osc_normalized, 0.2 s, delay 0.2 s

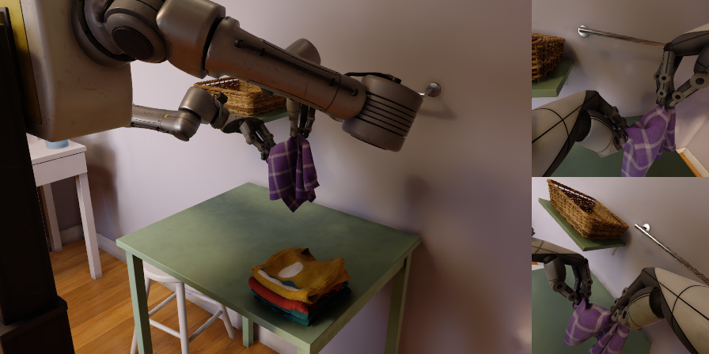R 573 -168 344, 1 9 -100, 93 37 4, 0, tips 18 46 135, 26 57 137, 6 56 135, -11 51 131. L 561 -83 275, 3 -69 -72, -100 0 -4, 0, tips 19 -51 131, 27 -62 136, 5 -58 135, -11 -53 131. Base. Camera -352 -831 662, 72 59 -36, 64 -77 0

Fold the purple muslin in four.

[-0.017, -0.015, 0.002, 0.028, 0.020, 0.002, 1.00, 0.000, 0.000, 0.000, 0.000, 0.000, 0.000, 0.000, 0.000, 0.000, 0.000, 0.000, 0.000, -0.013, 0.028, 0.089, 0.127, -0.013, -0.057, 1.00, 0.000, 0.000, 0.000, 0.000, 0.000, 0.000, 0.000, 0.000, 0.000, 0.000, 0.000, 0.000, 0.000, 0.000, 0.000]
